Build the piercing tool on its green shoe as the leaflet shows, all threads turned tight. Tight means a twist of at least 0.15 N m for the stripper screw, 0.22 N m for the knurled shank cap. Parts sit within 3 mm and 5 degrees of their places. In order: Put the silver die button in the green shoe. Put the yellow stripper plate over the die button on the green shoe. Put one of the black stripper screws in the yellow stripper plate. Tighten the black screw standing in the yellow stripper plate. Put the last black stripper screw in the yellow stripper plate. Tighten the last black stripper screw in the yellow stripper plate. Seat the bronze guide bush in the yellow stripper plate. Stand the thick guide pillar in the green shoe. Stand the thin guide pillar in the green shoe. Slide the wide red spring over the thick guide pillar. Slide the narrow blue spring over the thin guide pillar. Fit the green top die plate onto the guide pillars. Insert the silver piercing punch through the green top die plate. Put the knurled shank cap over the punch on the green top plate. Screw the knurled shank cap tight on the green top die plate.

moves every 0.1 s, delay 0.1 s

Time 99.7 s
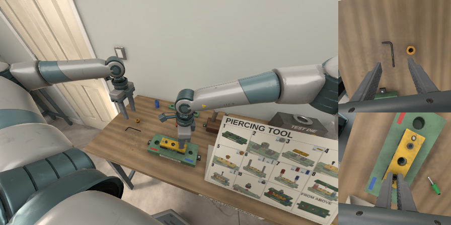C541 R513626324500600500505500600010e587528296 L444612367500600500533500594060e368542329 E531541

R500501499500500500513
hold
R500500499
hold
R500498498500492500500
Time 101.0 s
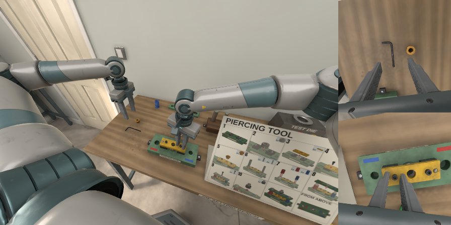C542 R513626324500600500414500551023e590535296 L444612367500600500533500594060e367542328 E531541

R500499498500426500500
R500499499500426500500e502509501
R500499499500426500500
R500499499500426500500
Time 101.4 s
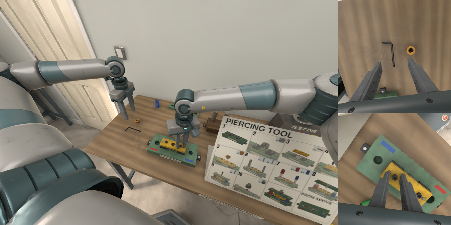C542 R513626324501600500404501471023e591539297 L444612367500600500533500594060e367542328 E531541

R500499498500426500500
R500499498500426500500
R501499498499426500500
R500499499499426500500
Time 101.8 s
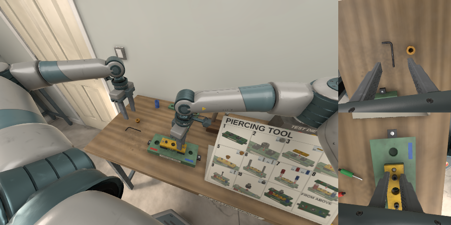C542 R513626324501600500457501410023e591541297 L444612367500600500533500594060e367542328 E531541

R501499499499426500500e500507501
R501499499500426500500
R501499498500425500500
R500499498500425500500
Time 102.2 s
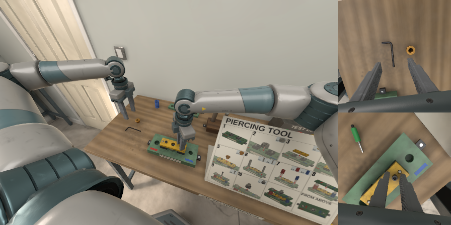C542 R513626324501600500538500407023e592544297 L444612367500600500533500594060e367542328 E531541

R500499499500426500500
R500499499500426500500
R501499499500426500500
R501499498500426500500
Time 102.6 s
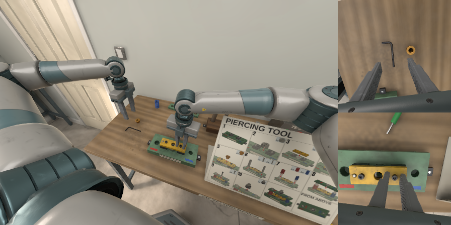C542 R513626324500600500594500466023e593546297 L444612367500600500533500594060e367542328 E531541

R500499498500433500500
R500499499500453500500
hold
hold
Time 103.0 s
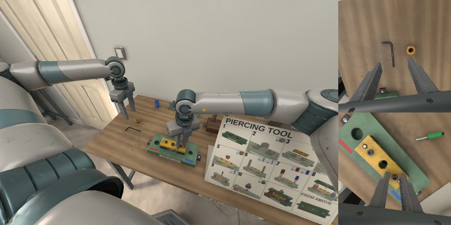C542 R513626324500600500592500539023e593548297 L444612367500600500533500594060e367542328 E531541

hold
hold
R501499498500500500477
hold
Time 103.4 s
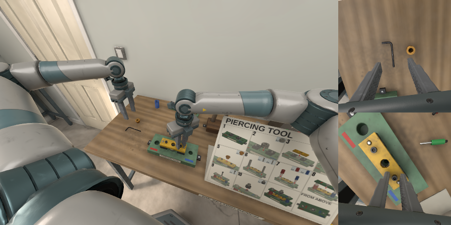C542 R513626324500600500589500546023e593548297 L444612367500600500533500594060e367542328 E531541

hold
hold
R500499499500501500500
R500499499500517500500e496495501
R501499499500541500500
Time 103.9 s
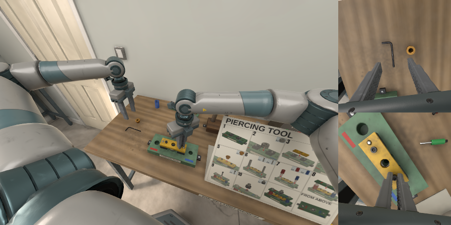C542 R513626324500600500589500546011e593548297 L444612367500600500533500594060e368542328 E531541

R501500499500561500500
R501500499500572500500
R501500499500575500500
R501500499500577500500
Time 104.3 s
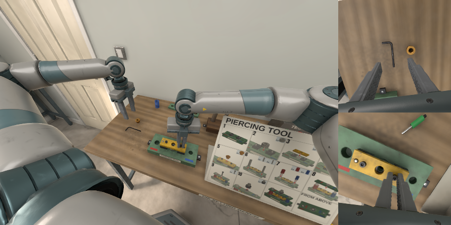C541 R513626324500600500599500483011e593546297 L444612367500600500533500594060e368542329 E531541

R501500499500577500500
R501500498500577500500
R501500498500577499500e498492500
R501500498500577499500
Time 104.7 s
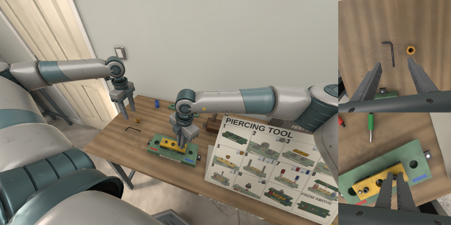C541 R513626324500600500551500414011e593545297 L444612367500600500533500594060e368542329 E531541

R501500498500577499500
R501500498500576499500
R501500498501576500500
R501500498501576500500
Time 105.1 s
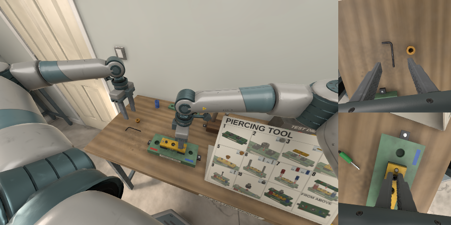C542 R513626324500600500469500405011e592542297 L444612367500600500533500594060e368542328 E531541

R501500498501577500500e496490500
R501500498500577499500
R501500498500577499500
R501500498500577499500
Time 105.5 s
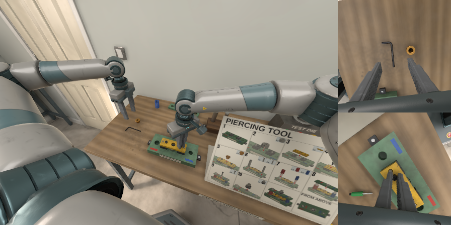C542 R513627324500600500408500462011e591539297 L444612367500600500533500594060e368542328 E531541

R501500498500577499500
R501501498500577499500
R500501498500577499500e493488500
R500501498500576499500
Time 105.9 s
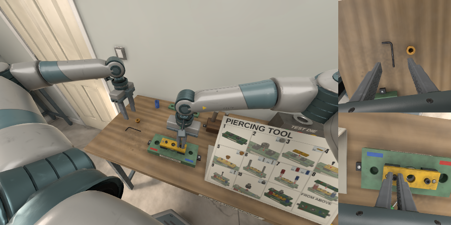C542 R513627324500600500411500545011e590536296 L444612367500600500533500594060e368542328 E531541

R500501498500559499500
R500501498500536499500
R501501498500516500500
hold
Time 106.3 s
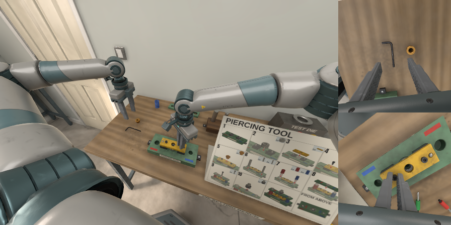C541 R513626324501600500453500588011e589532296 L444612367500600500533500594060e368542328 E531541

hold
hold
R501501498500501500540
R501501498500501500540
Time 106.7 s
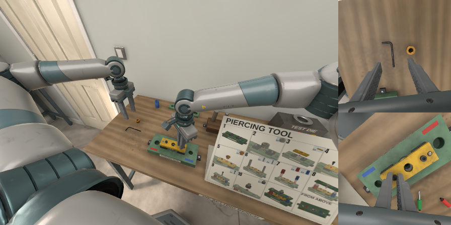C541 R513626324500600500455500589011e589532296 L444612367500600500533500594060e368542328 E531541

R501501498500500500540
R500500499500500500519
hold
hold
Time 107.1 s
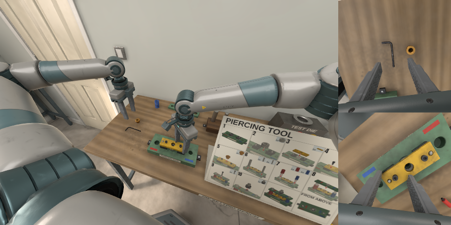C542 R513627324500600500455500590060e589532296 L444612367500600500533500594060e367542328 E531541

R500496498
R500488498
R500477498
R500464499
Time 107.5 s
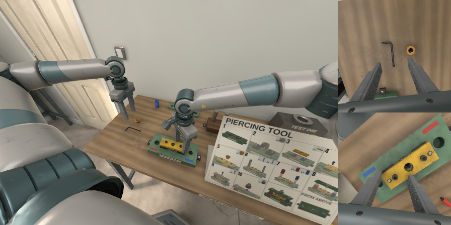C542 R513625324500600500456500590060e589532296 L444612367500600500533500594060e367542328 E531541

R500457499
R500458499
R500467498
R500480498
